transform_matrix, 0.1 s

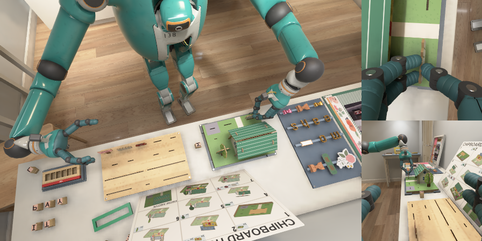R 396 -448 1005, 41 91 6, 91 -41 5, 104, tips 0 -61 146, 12 60 147, -12 60 147. L 545 131 867, 1 -39 -92, -97 22 -10, 0, tips 0 7 145, 12 -8 146, -12 -8 146. Base. Camera 657 -251 1524, -33 14 -93, 47 88 -3
right matrix: -0.067 0.911 0.407 0.396 -0.033 -0.410 0.912 -0.448 0.997 0.047 0.058 1.005; gripper: 0.104; thumb: 0.000 -0.061 0.146; index: 0.012 0.060 0.147; middle: -0.012 0.060 0.147
left matrix: -0.244 -0.970 0.007 0.545 -0.894 0.223 -0.388 0.131 0.375 -0.101 -0.922 0.867; gripper: 0.000; thumb: 0.000 0.007 0.145; index: 0.012 -0.008 0.146; middle: -0.012 -0.008 0.146
base: 0.000 0.000 0.000

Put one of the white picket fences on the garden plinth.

right matrix: -0.067 0.911 0.407 0.396 -0.033 -0.410 0.912 -0.449 0.997 0.047 0.058 1.005
left matrix: -0.240 -0.971 0.018 0.545 -0.895 0.214 -0.391 0.132 0.375 -0.110 -0.920 0.864; thumb: 0.000 -0.008 0.137; index: 0.012 0.004 0.141; middle: -0.012 0.005 0.141
